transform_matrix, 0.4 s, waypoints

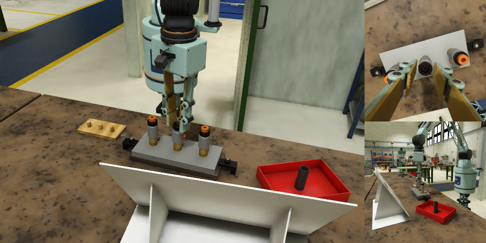R 780 307 142, 0 0 -100, -40 -92 0, 38. Camera 1493 550 624, -80 -26 -54, -32 95 1
matrix: 0.916 -0.400 -0.001 0.780 -0.400 -0.916 -0.002 0.307 -0.001 0.002 -1.000 0.142; gripper: 0.038

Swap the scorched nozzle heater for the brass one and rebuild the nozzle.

matrix: 0.999 -0.047 -0.001 0.780 -0.047 -0.999 -0.002 0.306 0.000 0.002 -1.000 0.143; gripper: 0.017
